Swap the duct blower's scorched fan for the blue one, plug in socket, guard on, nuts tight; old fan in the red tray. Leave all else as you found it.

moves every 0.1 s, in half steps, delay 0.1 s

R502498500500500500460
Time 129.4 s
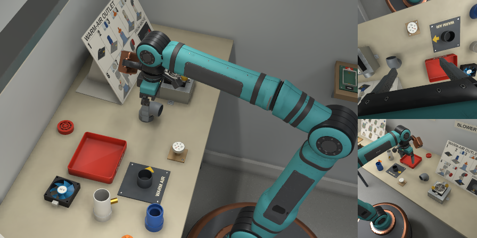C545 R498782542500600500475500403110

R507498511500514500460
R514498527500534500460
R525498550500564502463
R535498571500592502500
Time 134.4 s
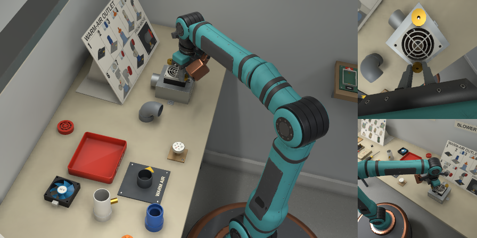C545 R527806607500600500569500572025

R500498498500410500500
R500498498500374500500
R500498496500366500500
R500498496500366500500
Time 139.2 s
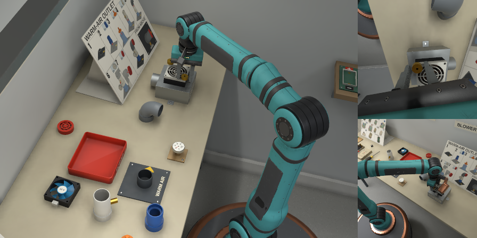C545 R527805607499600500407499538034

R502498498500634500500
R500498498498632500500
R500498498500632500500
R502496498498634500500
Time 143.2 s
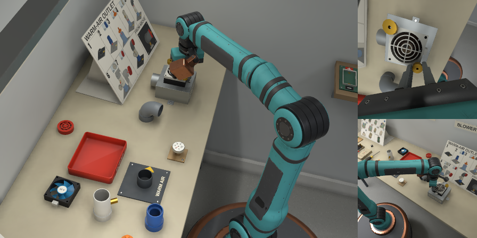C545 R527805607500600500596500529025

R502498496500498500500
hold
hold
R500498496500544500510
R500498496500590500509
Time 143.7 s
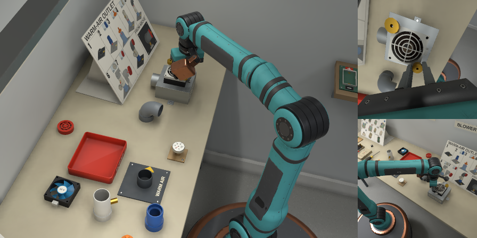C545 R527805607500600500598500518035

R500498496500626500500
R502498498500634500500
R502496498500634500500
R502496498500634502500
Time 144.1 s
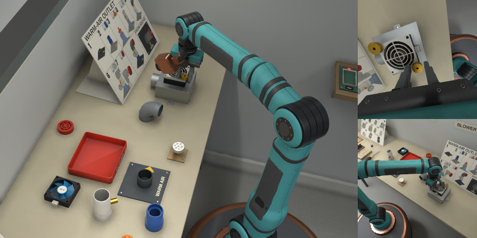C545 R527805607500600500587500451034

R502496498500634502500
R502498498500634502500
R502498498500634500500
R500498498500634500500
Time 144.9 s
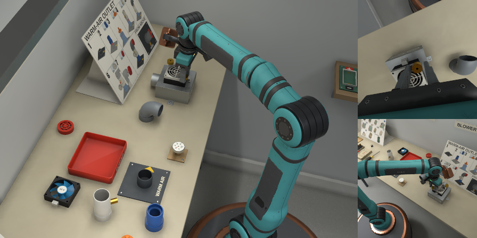C545 R527805607500600500447500415034

R502496498500634500500
R500496498500634500500
R500498498500634498500
R500498498500634500500
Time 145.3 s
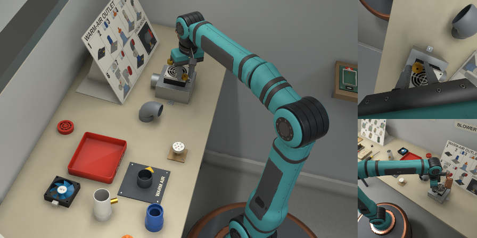C545 R527805607500600500400500490034

R502498498500634500500
R502498498500632500500
R502498496500632500500
R500498498500634500500
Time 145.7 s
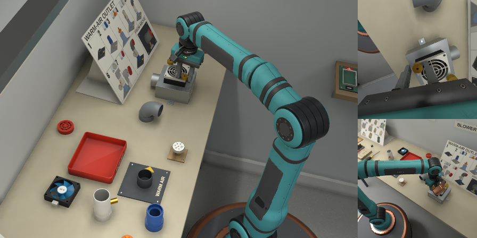C545 R527805607499600500418499557034

R500496498500634500500
R502496498498634500500
R502498498498634500500
R502498498498634500500
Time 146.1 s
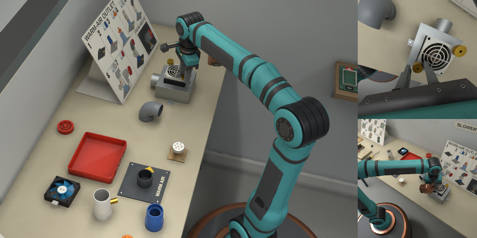C545 R527805607500600500484500599034

R500498498500634500500
R500496498500634500500
R502498498500594500466
R502498498500508500500
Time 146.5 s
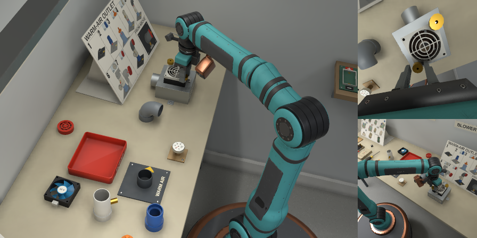C545 R527805607500600500560500580025

R502498498500426500500
R500498496500378500500
R500498496500366500500
R500498496500366500500
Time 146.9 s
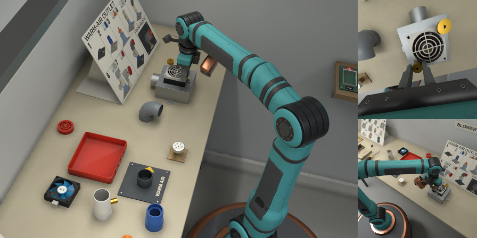C545 R527805607500600500507500600025

R502498496500366500500
R502498496500366500500
R502498496500366500500
R502498496500366500500
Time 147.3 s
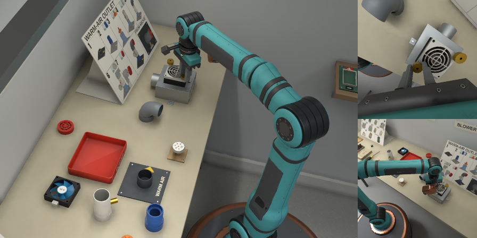C545 R527805607500600500433500574025

R500498496500366500500
R500498496500366500500
R500498496500366500500
R500498496500366500500
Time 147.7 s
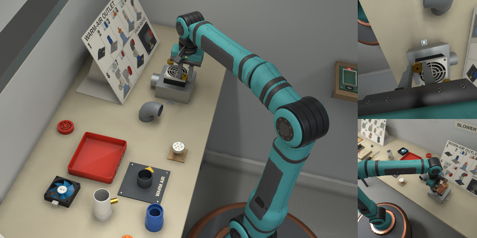C545 R527805607500600500400500503025

R502498496500366500500
R502498496500366500500
R502498496500366500500
R500498496500366500500
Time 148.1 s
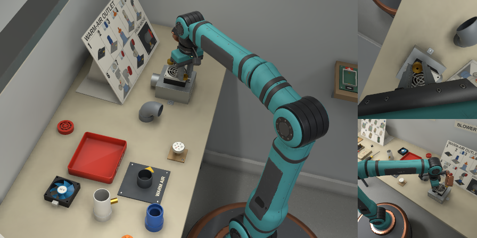C545 R527805607500600500429500430025

R500498496502366500500
R500498496502366500500
R500498496500366500500
R500498496500364500500
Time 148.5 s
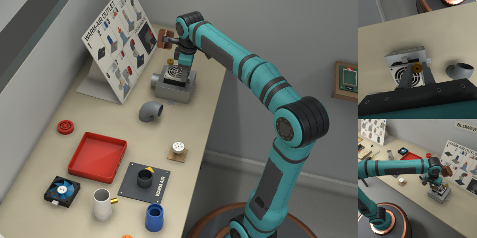C545 R527805607500600500502500400025

R500498496500364500500
R500498496500366500500
R500498496500366500500
R500498496500366500500
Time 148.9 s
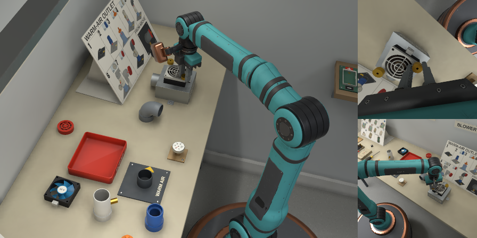C545 R527805607500600500580500440025

R500498496500366500500
R500498496500366500500
R500498496500372500500
R500498496500438500500
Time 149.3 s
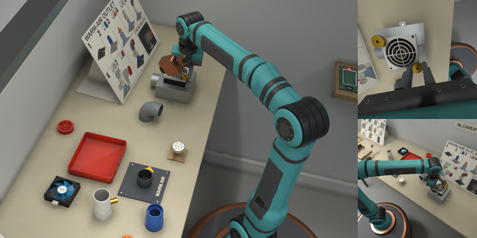C545 R527805607500600500600500506025

R500498496498526500510
R500498496498598500509
R502498496500628500500
R502498498500634500500
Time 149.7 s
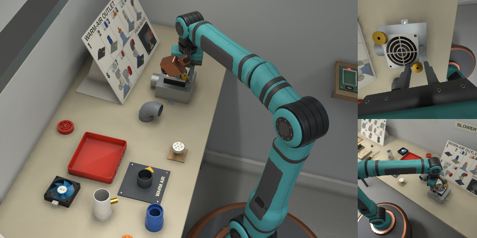C545 R527805607500600500593500464034

R502498498500636500500
R502498498500634500500
R502498498500634500500
R502496498502634500500
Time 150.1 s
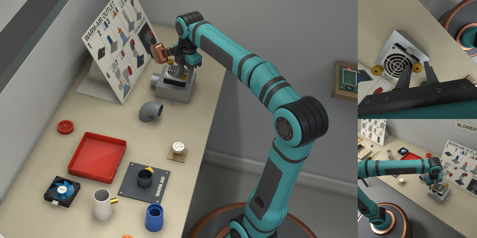C545 R527805607500600499538499408034

R500496498502634500500
R500496498502634500500
R500498496500634500500
R502498498500634500500
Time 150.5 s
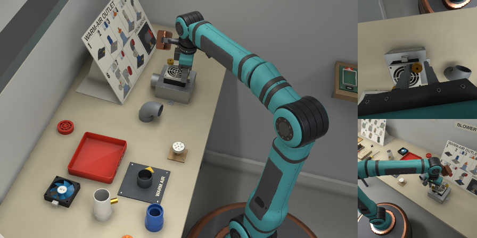C545 R527805607500600499459500409034

R502498498500634500500
R502498498502634500500
R500498496502634500500
R500496496500634500500
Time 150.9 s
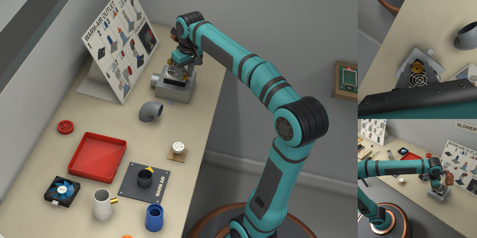C545 R527805607500600500406500466034

R500496498500634500500
R502498498500634500500
R502498498500634498500
R502498498500634500500
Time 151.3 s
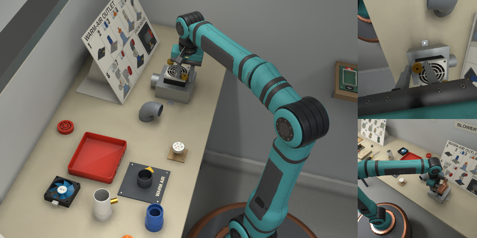C545 R527805607500600500407499536034

R500496498500634500500
R500498498500634500500
R502498496498634500500
R502498498498634500500
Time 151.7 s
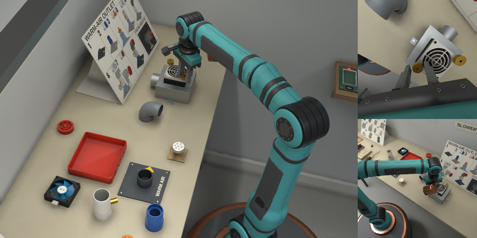C545 R527805607500600500461500592034

R502498498498634500500
R500496498500632500500
R500498498500632500500
R502498498500620500500
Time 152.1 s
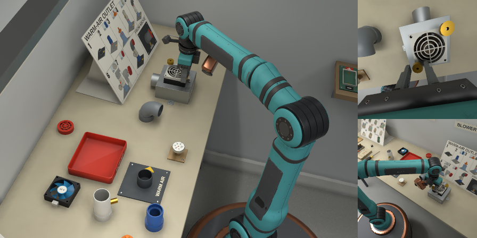C545 R527805607500600500548500587034

R502498498500580500500
R502498498500538500500
hold
hold
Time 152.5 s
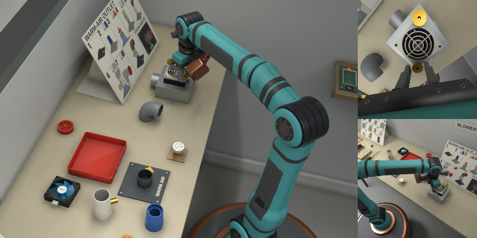C545 R527805607500600500569500572034

hold
R500496498500456500466
R500496498500410500500
R502496498500374500500
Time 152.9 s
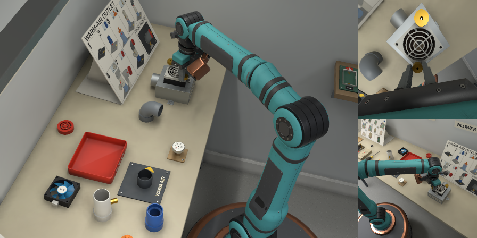C545 R527805607500600500544500590024

R500496496500366500500
R500496496500366500500
R500496496500366500500
R500496496500366500500
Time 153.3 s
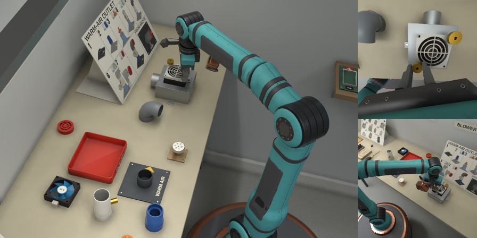C545 R527805607500600500475500597024

R500496496500366500500
R500496496500366500500
R500496496500366500500
R500496496500366500500
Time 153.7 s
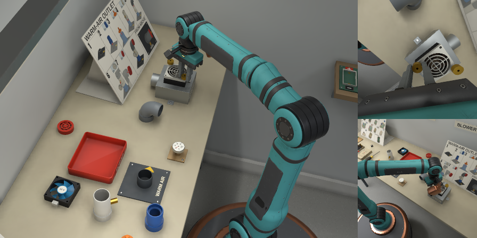C545 R527805607500600500408500540024

R500496496500366500500
R500496496500366500500
R500496496500366500500
R502496496500366500500
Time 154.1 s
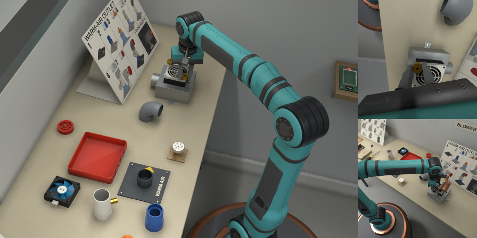C545 R527805607500600500408500461024

R502496496500366500500
R502496496500366500500
R502496496500366500500
R502496496500366500500
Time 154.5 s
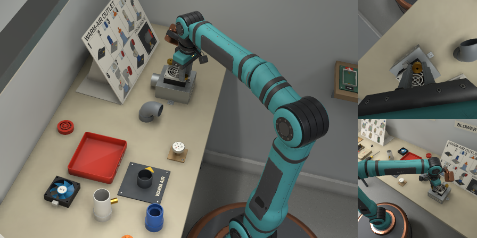C545 R527805607500600500455500411024

R502496496500366500500
R502496496500366500500
R502496496500366500500
R502496496500366500500
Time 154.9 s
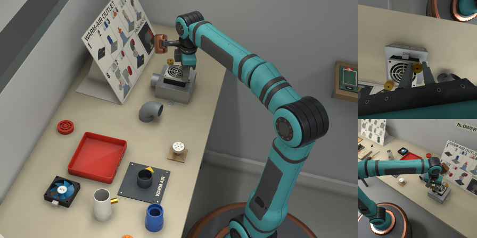C545 R527805607500600500533500406024

R502496496500366500500
R502496496500366500500
R502496496500366500500
R502496496500366500500
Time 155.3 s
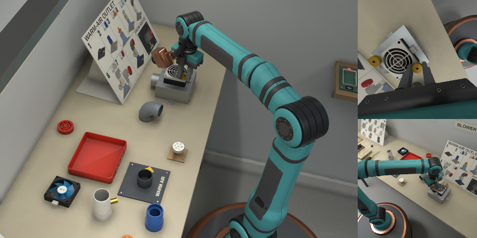C545 R527805607500600500591500459024

R502496498500366500500
R502496498500406500500
R500496498500490500500
R500496498500572500510
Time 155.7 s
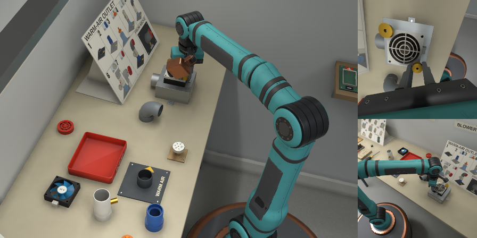C545 R527805607500600500600500509026

R500496496500620500509
R502498496500634500500
R502498498502634500500
R502498498502634502500
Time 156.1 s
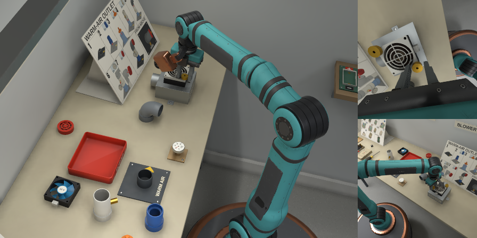C545 R527805607501600500583499444033

R500498498502634502500
R502498496500634502500
R502498498500634500500
R502498498500634500500
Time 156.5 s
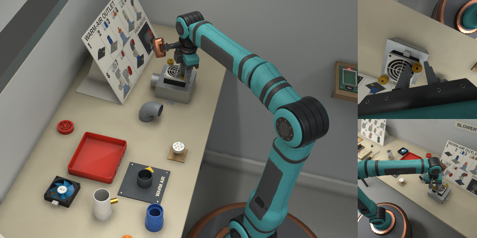C545 R527805607500600500507500400033

R500498498500634500500
R500498498500634500500
R502496498500634500500
R502496498502634500500
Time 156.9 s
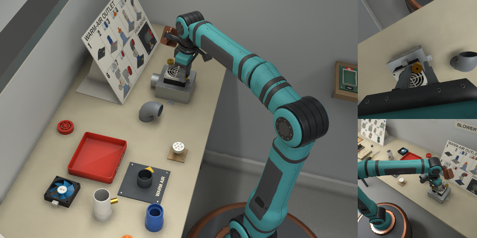C545 R527805607500600499432499426033

R502496496502634500500
R500498496500634498500
R500498498500634500500
R500498498500634500500
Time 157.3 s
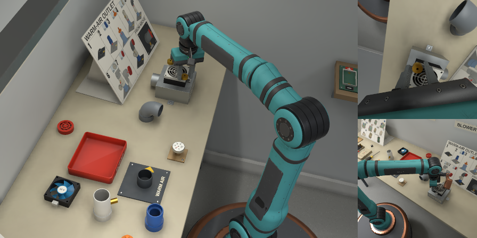C545 R527805607500600500401500488033

R502498498500634500500
R502498496500634500500
R502498498498634500500
R500498498500594500467
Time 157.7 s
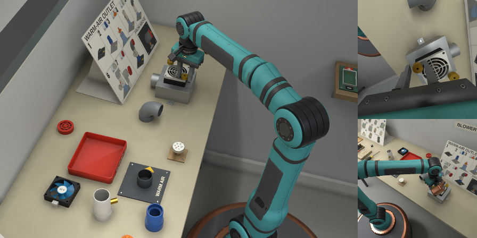C545 R527805607499600500429500571030

R500496498500510500500
R502496498500426498500
R502496498500378498500
R502496498500366500500
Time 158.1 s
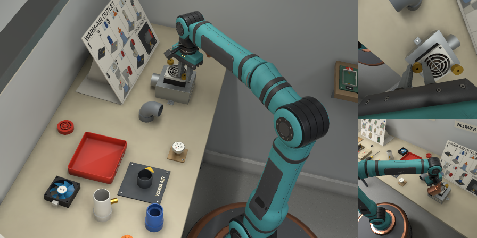C545 R527805607500600500413500549025

R502496498500366500500
R502496498500366500500
R502496498500366500500
R500496498500366500500
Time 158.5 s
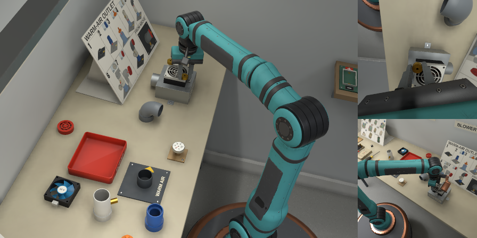C545 R527805607500600500408500461025

R500494498502366500500
R500494498500366502500
R500494498500366502500
R500494498500366502500
